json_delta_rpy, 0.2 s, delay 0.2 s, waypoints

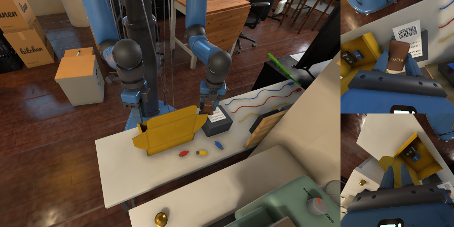R 506 -181 214, 18 -2 -98, -80 58 -16, 22. L 492 117 133, 0 1 -100, 48 88 1, 46. Base. Camera 884 -230 683, -58 25 -77, 38 93 2

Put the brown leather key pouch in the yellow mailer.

{"right": {"position": {"x": 37.0, "y": -21.1, "z": 2.3}, "rotation": {"roll": -3.1, "pitch": 2.8, "yaw": 26.2}}, "left": {"position": {"x": -0.5, "y": -108.7, "z": -25.1}, "rotation": {"roll": -0.5, "pitch": -0.1, "yaw": 21.6}, "grip": 0.46}, "base": {"forward": 0.0, "left": 0.4, "turn_left": 0.0}}
